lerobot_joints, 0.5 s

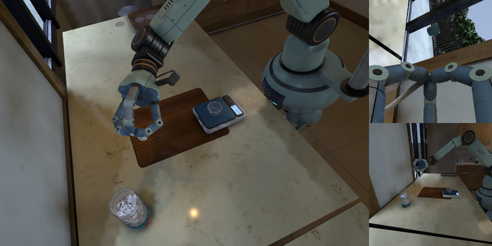R joints -1 28 88 99 61 -72, 641 230 314, 46 87 -17, 76 -29 58, 6, tips 0 -12 132, 8 5 132, -11 6 132. Torso joints 167. Camera 606 503 659, -17 -58 -79, -92 38 -8
{"j1.pos": -1.2, "j2.pos": 27.6, "j3.pos": 87.7, "j4.pos": 99.3, "j5.pos": 60.7, "j6.pos": -72.1, "grip.pos": 4, "thumb_x.pos": 0.0, "thumb_y.pos": -12.0, "thumb_z.pos": 132.0, "index_x.pos": 8.0, "index_y.pos": 4.7, "index_z.pos": 131.9, "middle_x.pos": -10.7, "middle_y.pos": 5.6, "middle_z.pos": 131.8, "t1.pos": 167.0}

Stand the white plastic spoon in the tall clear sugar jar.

{"j1.pos": -9.3, "j2.pos": 37.9, "j3.pos": 77.5, "j4.pos": 122.7, "j5.pos": 52.5, "j6.pos": -74.2, "grip.pos": 2, "thumb_x.pos": 0.0, "thumb_y.pos": -10.9, "thumb_z.pos": 131.2, "index_x.pos": 7.0, "index_y.pos": 3.7, "index_z.pos": 130.9, "middle_x.pos": -7.7, "middle_y.pos": 4.6, "middle_z.pos": 129.9, "t1.pos": 167.0}
